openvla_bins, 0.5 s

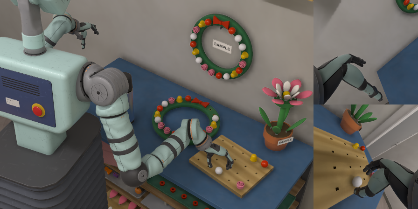R 236 231 1744, 9 84 54, 98 1 -19, 50, tips 13 8 104, 20 70 105, 5 71 105. L -294 -285 2027, 14 62 77, -53 71 -47, 81, tips 13 10 103, 18 -89 104, 3 -90 105. Base. Camera 2021, 0 -78 -63

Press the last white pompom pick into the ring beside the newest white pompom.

128 140 137 128 128 128 101 128 132 128 128 123 128 128 122 128 128 128 128 128 128 128 255 128 128 128 128 128 128 128 128 128 128 128 128
